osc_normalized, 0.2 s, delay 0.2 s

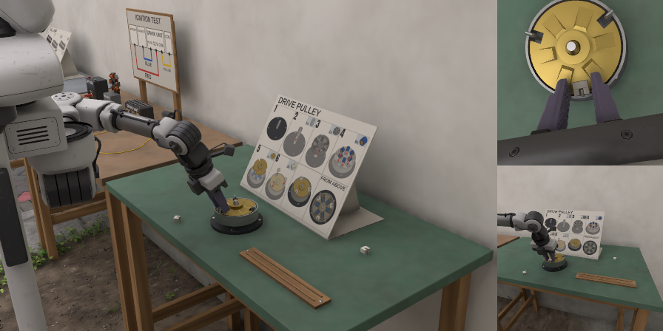R 614 71 63, 40 5 -91, 11 -99 0, 25. Base. Camera 104 -1110 676, 42 83 -37, 89 -46 -4

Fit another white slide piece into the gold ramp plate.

[0.055, -0.071, 0.133, 0.002, 0.006, 0.069, 0.54, 0.000, 0.000, 0.000]
